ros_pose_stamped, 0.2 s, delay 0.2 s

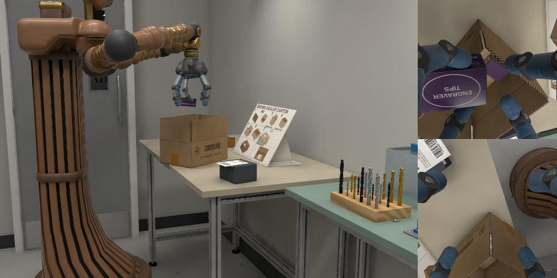R 479 -363 328, 0 0 -100, -61 80 0, 132, tips 0 -76 179, 75 0 179, 0 76 179, -75 0 179. L 556 128 305, 10 -6 -99, 76 65 4, 66, tips 0 41 175, 44 5 177, -6 -44 177, -37 0 175. Base. Camera 285 -2208 467, 14 98 -16, 99 -14 0
right_pose: {position: {x: 0.4791, y: -0.3630, z: 0.3285}, orientation: {x: 0.320, y: -0.948, z: -0.001, w: 0.002}}
right_gripper: {position: 0.1317}
right_thumb: {thumb_x: 0.0000, thumb_y: -0.0756, thumb_z: 0.1792}
right_index: {index_x: 0.0749, index_y: 0.0004, index_z: 0.1793}
right_middle: {middle_x: 0.0004, middle_y: 0.0758, middle_z: 0.1791}
right_ring: {ring_x: -0.0753, ring_y: -0.0002, ring_z: 0.1789}
left_pose: {position: {x: 0.5555, y: 0.1281, z: 0.3049}, orientation: {x: 0.421, y: 0.905, z: -0.007, w: 0.057}}
left_gripper: {position: 0.0663}
left_thumb: {thumb_x: 0.0000, thumb_y: 0.0415, thumb_z: 0.1755}
left_index: {index_x: 0.0440, index_y: 0.0055, index_z: 0.1767}
left_middle: {middle_x: -0.0056, middle_y: -0.0445, middle_z: 0.1766}
left_ring: {ring_x: -0.0371, ring_y: -0.0001, ring_z: 0.1746}
base: {forward: 0.0000, left: 0.0000, turn_left: 0.000}

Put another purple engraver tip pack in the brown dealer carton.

right_pose: {position: {x: 0.4790, y: -0.3630, z: 0.3285}, orientation: {x: 0.320, y: -0.948, z: 0.000, w: 0.001}}
right_gripper: {position: 0.1323}
right_thumb: {thumb_x: 0.0000, thumb_y: -0.0753, thumb_z: 0.1792}
right_index: {index_x: 0.0753, index_y: 0.0004, index_z: 0.1793}
right_middle: {middle_x: 0.0004, middle_y: 0.0761, middle_z: 0.1791}
right_ring: {ring_x: -0.0759, ring_y: -0.0003, ring_z: 0.1789}
left_pose: {position: {x: 0.5186, y: 0.0313, z: 0.3104}, orientation: {x: 0.614, y: 0.782, z: -0.011, w: 0.105}}
left_gripper: {position: 0.0519}
left_thumb: {thumb_x: 0.0000, thumb_y: 0.0413, thumb_z: 0.1753}
left_index: {index_x: 0.0354, index_y: -0.0002, index_z: 0.1739}
left_middle: {middle_x: 0.0001, middle_y: -0.0358, middle_z: 0.1737}
left_ring: {ring_x: -0.0366, ring_y: -0.0001, ring_z: 0.1738}
